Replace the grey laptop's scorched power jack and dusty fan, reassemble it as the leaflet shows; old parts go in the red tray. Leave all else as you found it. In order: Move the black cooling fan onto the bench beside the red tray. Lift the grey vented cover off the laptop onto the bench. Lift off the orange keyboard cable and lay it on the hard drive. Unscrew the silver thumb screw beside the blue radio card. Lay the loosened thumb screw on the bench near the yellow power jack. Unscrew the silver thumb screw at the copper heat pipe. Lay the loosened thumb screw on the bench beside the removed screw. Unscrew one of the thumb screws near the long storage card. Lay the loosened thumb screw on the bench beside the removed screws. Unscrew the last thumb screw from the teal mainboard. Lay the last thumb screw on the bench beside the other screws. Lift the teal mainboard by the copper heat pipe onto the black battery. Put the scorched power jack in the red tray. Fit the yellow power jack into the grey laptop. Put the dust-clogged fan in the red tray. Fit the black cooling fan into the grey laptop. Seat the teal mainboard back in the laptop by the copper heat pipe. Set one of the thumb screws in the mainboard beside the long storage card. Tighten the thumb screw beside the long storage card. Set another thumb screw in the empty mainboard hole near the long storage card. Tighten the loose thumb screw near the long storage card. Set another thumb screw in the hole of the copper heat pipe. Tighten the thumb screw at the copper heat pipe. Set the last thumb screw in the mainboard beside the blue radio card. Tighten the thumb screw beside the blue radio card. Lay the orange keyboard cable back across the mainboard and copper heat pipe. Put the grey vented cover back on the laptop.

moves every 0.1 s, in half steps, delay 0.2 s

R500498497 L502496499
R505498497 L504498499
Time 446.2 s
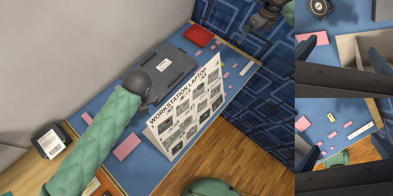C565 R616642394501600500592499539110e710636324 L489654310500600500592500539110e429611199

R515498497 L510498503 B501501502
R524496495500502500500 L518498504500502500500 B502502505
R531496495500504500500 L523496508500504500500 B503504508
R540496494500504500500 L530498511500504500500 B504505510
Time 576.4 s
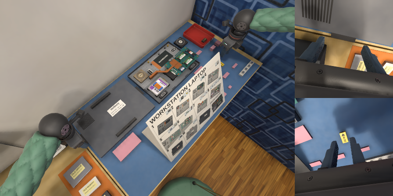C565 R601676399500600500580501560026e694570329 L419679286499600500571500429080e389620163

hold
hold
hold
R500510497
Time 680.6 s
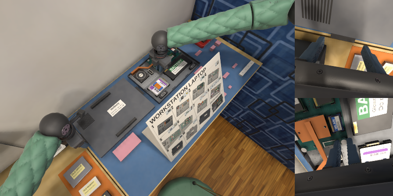C565 R512686383500600500571500429014e626581365 L419679286499600500571500429080e390619163

R534496530
R515496524e485502503
R488496504e464500508
R465496478
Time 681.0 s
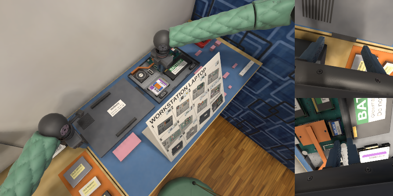C565 R514686385500600500571500430014e630581364 L419679286500600500571500429080e389619163

R466496466
R486496470
R513496491
R534496517
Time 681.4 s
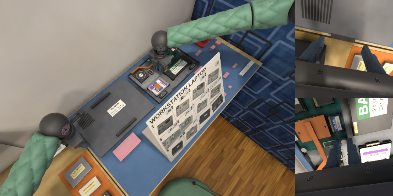C565 R511686382501600500571500429014e626581365 L419679286499600500571500429080e390619163

R534496530
R513496522
R488496504
R465496478e451506510
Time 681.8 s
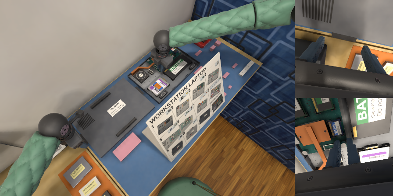C565 R514686385500600500571500430014e630581364 L419679286500600500571500429080e389619163

R466496466e455502510
R486496470e481504504
R513496491
R534496517
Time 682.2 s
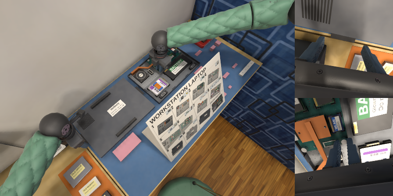C565 R511686382501600500571500429014e626580365 L419679286499600500571500429080e390619163

R534496530
R515496524
R488496504
R466496480
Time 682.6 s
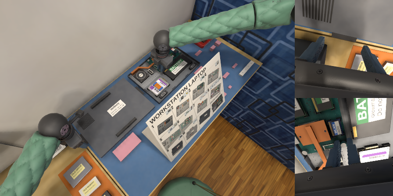C565 R513686384500600500571500430014e630580364 L418679286500600500571500429080e389619163

R466496466
R487496472
R514496492e500498500
R534496517e509494499
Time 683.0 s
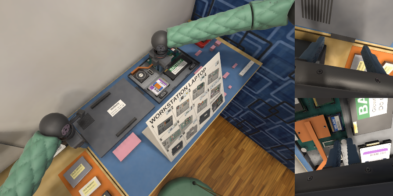C565 R511686382501600500571500429014e626581365 L419679286499600500571500429080e390619163

R535496529
R515496524
R485496503
R464496477
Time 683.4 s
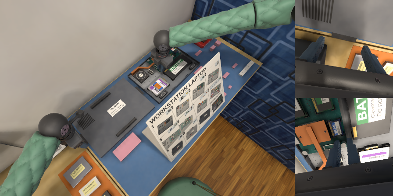C565 R514686384500600501571501430014e630580364 L419679286500600500571500429080e389619163

R466496466
R487496472
R513498491
R532498514
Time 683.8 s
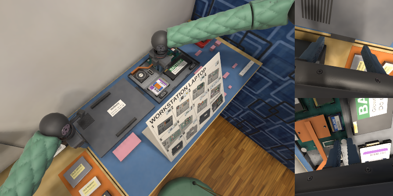C565 R511686382501600500571500429014e626581365 L419679286499600500571500429080e390619163

R536496523
R527496513
hold
R507498495
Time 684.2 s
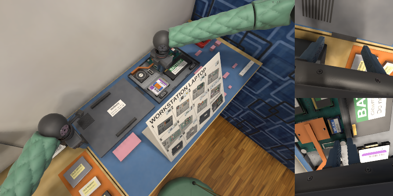C565 R514686384499600500571501430015e630581364 L418679286500600500571500429080e389619163

hold
R502498496
R495498503e469500508
R484498499
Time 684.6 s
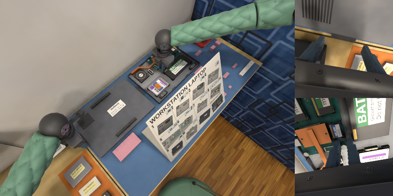C565 R515686385499600501571501429015e631581364 L419679286499600500571500429080e389619163

R471496484
R473496473
R489496474
R511496492
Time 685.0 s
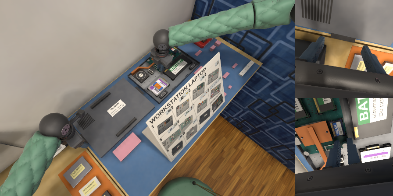C565 R513686385500600500571500429014e627580364 L419679286499600500571500429080e390619163

R532496517
R531496527
R512498521
R488498504
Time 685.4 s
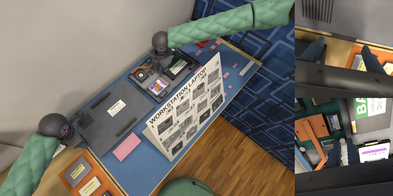C565 R513686383500600500571500430014e629581364 L418679286500600500571500429080e389619163

R469496478e455504510
R468496469
R484496474
R503496490500494500500
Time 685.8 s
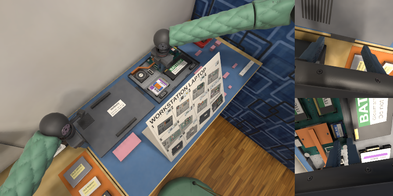C565 R513686384500600500571500429014e628581364 L419679286499600500571500429080e390619163

R515496507500482500500
R515496514500456500500
R507496507501420502500e485500503
R502496499500422500500e485500503
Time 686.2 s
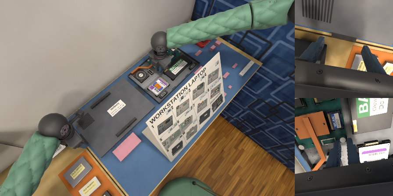C565 R512686382501600500575500434014e627580365 L419679286500600500571500429080e389619163

R498496497500460500500
hold
hold
R502496496500500500486
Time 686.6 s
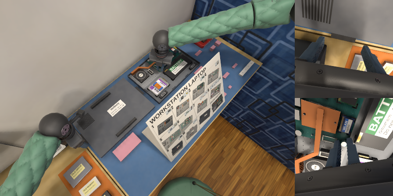C565 R513686384500600500597500474014e628580364 L419679286499600500571500429080e390619163

hold
R500496497
hold
R500496497500526500500
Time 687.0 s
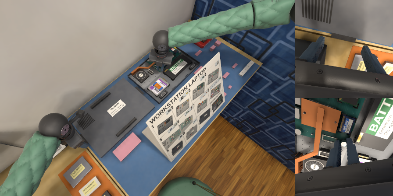C565 R513686384500600500597500475013e628580364 L419679286500600500571500429080e390619163

R500496497500570500500e481504504
R500496497500602500500
R500496497500610500500
R500496497500592500500
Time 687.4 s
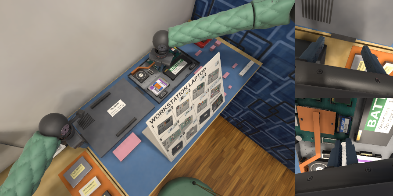C565 R513686384500600500588500452010e628580364 L419679286499600500571500429080e390619163

R500496497500560500500e481504504
R499496498500534500510
R499496498500512500504
hold
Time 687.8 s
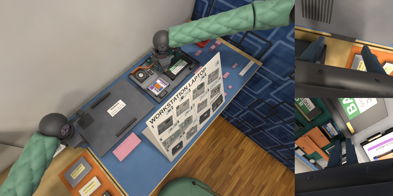C565 R513686384500600500541500409009e629581364 L419679286499600500571500429080e390619163

hold
R500492497
R500484497
R501482492
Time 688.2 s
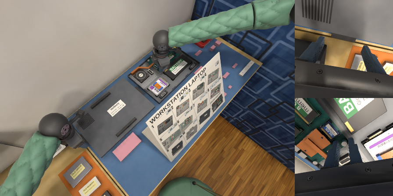C565 R513686384500600500536500407020e628581364 L419679286500600500571500429080e390619163

R506488484
R506498484
R503504490
R501504494
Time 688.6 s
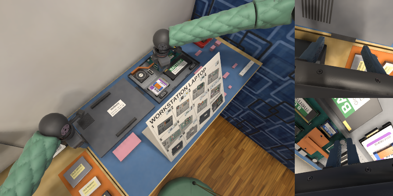C565 R513684382500600500536500407013e630580364 L419679286499600500571500429080e390619163

R500502497
hold
hold
R500490497
R499480496502500499540
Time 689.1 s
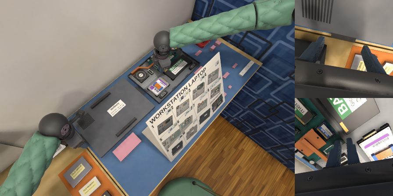C565 R514685381500600500536500407013e630581364 L419679286499600500571500429080e390619163

R497464485502494499540
R494454467500486500540
R490466441500474500526
R485486417500462500500
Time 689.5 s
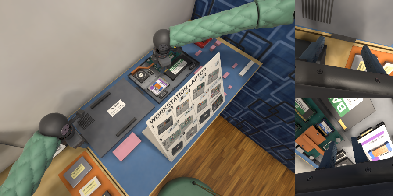C565 R513682380500600500538500408033e630579364 L419679286500600500571500429080e390619163

R482498410500454500500e470506507
R483504418500458500500e469502508
R487518438500472500500
R494528465499488498500
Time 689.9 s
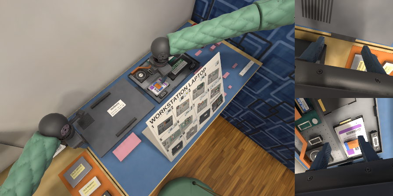C565 R510678363500600501564501423059e630579364 L419679286499600500571500429080e390619163

R498520484
hold
R500498497
hold
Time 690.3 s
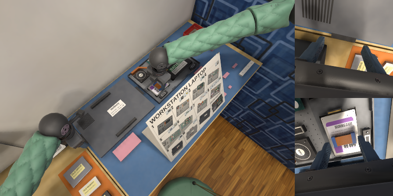C565 R509683357501600500571500429059e626580365 L419679286500600500571500429080e390619163

hold
R500500497500498500500
R502506499
R502512499
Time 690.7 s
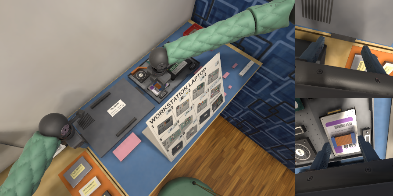C565 R509683356500600500571500429059e626581365 L419679286499600500571500429080e390619163

R502512499
R500506497
hold
hold
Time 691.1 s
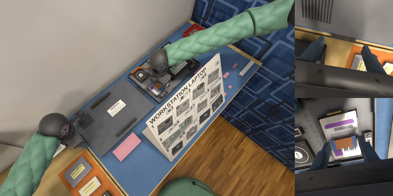C565 R509686357501600500571500430059e626582365 L419679286499600500571500429080e390619163

R500498497501500502480
hold
R500496497500500500500
hold
hold
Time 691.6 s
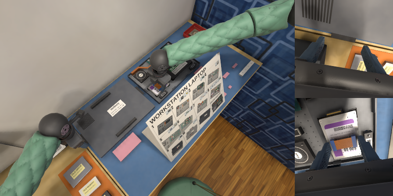C565 R509686357500600500571500430059e626582365 L419679286499600500571500429080e390619163

hold
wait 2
R500486497
R500472500
R499458508500498500500
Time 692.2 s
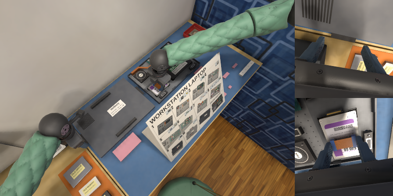C565 R509686357500600500571500430050e626582365 L419679286499600500571500429080e390619163

R496452515500494500500e491480504
R498468514500480500500
R497486510500468500500
R497494512500464500500
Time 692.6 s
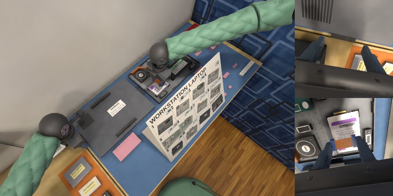C565 R509678359500600500573500431050e627579365 L419679286499600500571500429080e390619163

R496494515500464500500
R497496517500462500500
R496496518501462502500
R497496520501462502500e476498505
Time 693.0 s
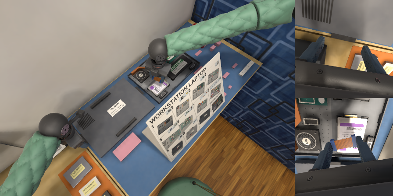C565 R508677363500600499589500455050e627578365 L419679286499600500571500429080e390619163

R497496520502464499500
R495496521502464499500
R496498522500464500500
R496498522500462500500
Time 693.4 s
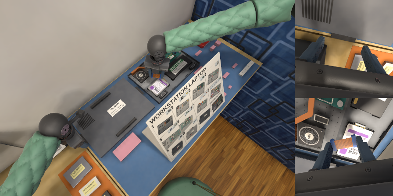C565 R507677367500600500598500482050e626576365 L419679286499600500571500429080e390619163

R497496520501462502500
R497496520501464502500
R495496521500464500500e476500505
R495496521500464500500e470494507
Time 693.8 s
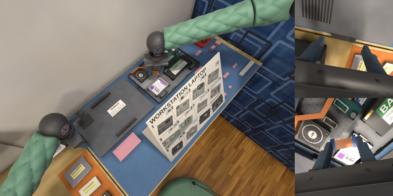C565 R506677373499600500599501511050e625577365 L419679286499600500571500429080e390619163

R495494521502462499500e476502505
R497496520502462499500e478508504
R497496520500462500500e478504504
R497500517500464500500e478504504
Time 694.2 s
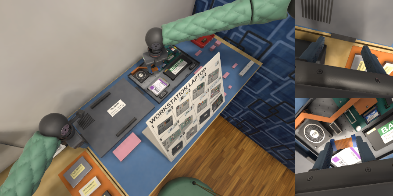C565 R505677377500600500594500535050e623576366 L419679286500600500571500429080e390620163

R498500511501464502500e478506504
R499498508501464502500e478506504
R499502508500468500500
R497520512500482500500
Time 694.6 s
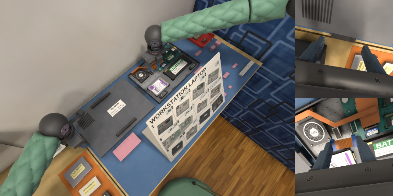C565 R504677381500600500580501560050e622575366 L419679286499600500571500429080e390619163

R496536515
R497526510
R498506501
hold
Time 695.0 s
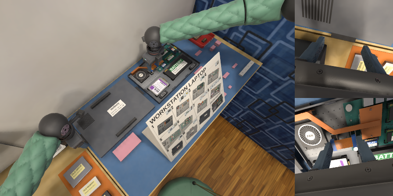C565 R503683385500600499570501571050e620577366 L419679286499600500571500429080e390619163

hold
hold
R502498499500498500500
R502502499
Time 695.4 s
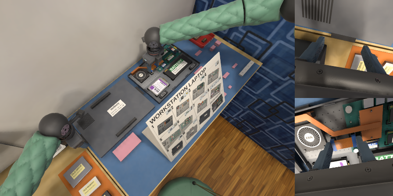C565 R503683385499600500570501571050e619578366 L419679286499600500571500429080e390619163

R502506499
R500508497
R500510497
R499510496
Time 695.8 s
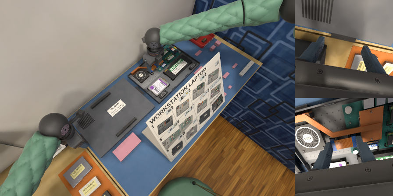C565 R504685385499600499570501572050e619579366 L419679286499600500571500429080e390619163

R502512499
R502516499e475510503
R502518499
hold
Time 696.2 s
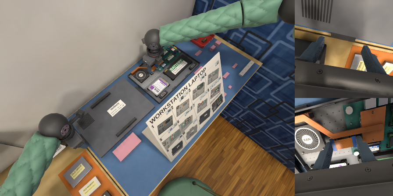C565 R503686385499600500570501572050e619579366 L419679286499600500571500429080e390619163

hold
R502504499
R502494499
R502490499
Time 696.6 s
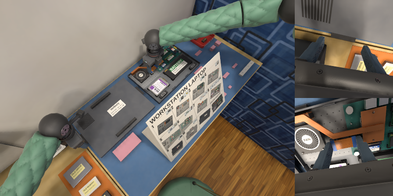C565 R503686385500600500570501572050e618579366 L419679286499600500571500429080e390619163

hold
hold
R502492499500500500510
R502494499500500500508
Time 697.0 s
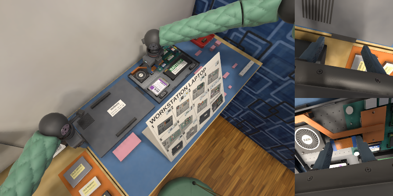C565 R503686385500600500570501572050e619579366 L419679286500600500571500429080e390619163

hold
hold
R502494499
R502490499
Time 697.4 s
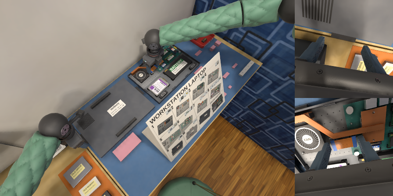C565 R503686385499600499570501572059e619579366 L419679286499600500571500429080e390619163

R502482499
R500472497
R495450486
R489436474500504500521e483480504
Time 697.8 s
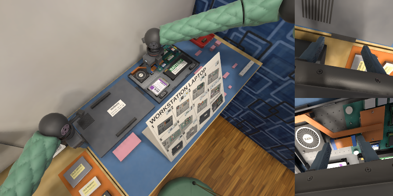C565 R503684385499600499570501571058e619579366 L419679286500600500571500429080e390619163

R487452475499520498500
R488478479500538497500
R487492475500548500500
R483494470500552500500
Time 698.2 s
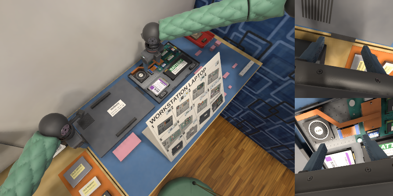C565 R502675382499600499574501567078e620574366 L419679286499600500571500429080e390619163

R482496464500554500500e466508504
R479496461500552500500e462504505
R480496458500552500500
R480496458500552500500
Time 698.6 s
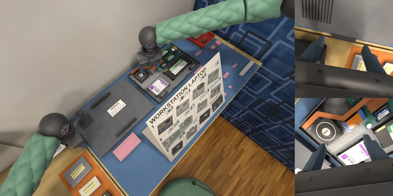C565 R498674376500600499594501534079e618575367 L419679286499600500571500429080e390619163

R478498459500554500500
R479498461499552498500
R479496461499552498500e461508504
R479496461502550499500e461506504
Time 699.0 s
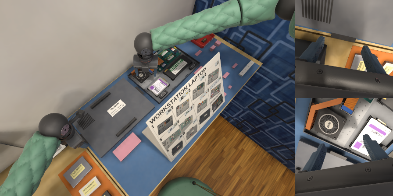C565 R494674367499600500600501495079e614576367 L419679286499600500571500429080e390619163

R477496457502552499500e465510503
R481496460500552500500e464516501
R484498467500554500500e471512501
R487502475500548500500e468514500
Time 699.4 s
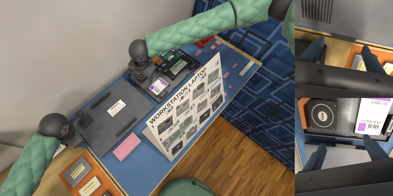C565 R489674359500600500590500457079e609577367 L419679286500600500571500429080e390619163

R488516477500530500500e468516500
R489530478500512500500
R493520487
R498506494
